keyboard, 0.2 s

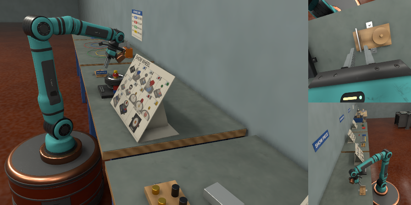R -329 457 1680, -36 93 -12, -33 0 94, 26. Base. Camera 535, 2 40 92, 100 -4 0

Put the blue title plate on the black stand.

> a1 f15
